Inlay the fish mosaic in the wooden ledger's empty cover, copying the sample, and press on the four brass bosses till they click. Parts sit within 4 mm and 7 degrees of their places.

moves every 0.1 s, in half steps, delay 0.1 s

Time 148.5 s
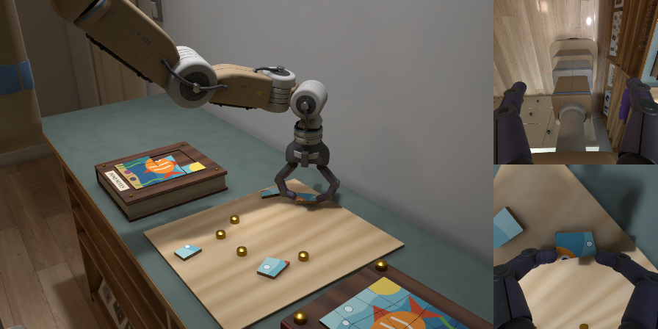C526 R530628475500600500596500474043t500471630i500530631e471552455 L342551446500600500584500555126t500575646i500426647e299470414

R498476496t500507498i500490497
R498480498i500489496
R498486498t500508497i500488496
R498492498500500500500
Rt500509496i500486495
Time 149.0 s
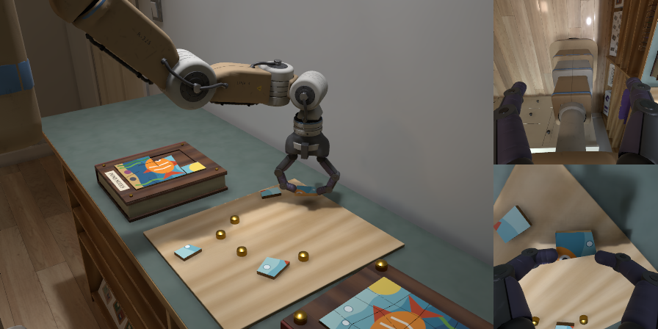C526 R529624475500600500596500474043t500471631i500530631e471552455 L342551446500600500584500555126t500575646i500426647e299470414

hold
R499496496t500510496i500484494
R498496496
R486496502500498500500
R473494510500494500500
R458488518500488500500
R443484524500484500500
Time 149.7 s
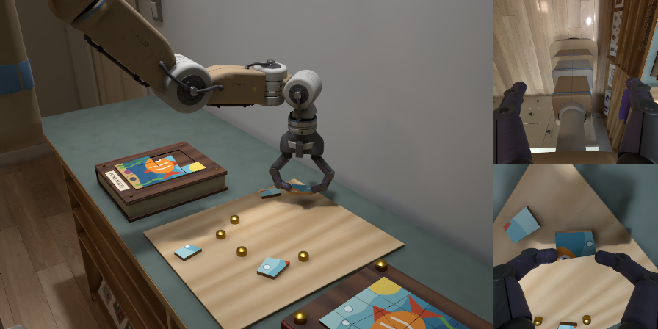C526 R526624477500600500597500477043t500471631i500530631e468554454 L342551446500600500584500555126t500575646i500426647e299470414

R431478527500482500500
R421472532500480500500
R420472535500478502500
R416474535501476504500
R416480535501478504500e485514478
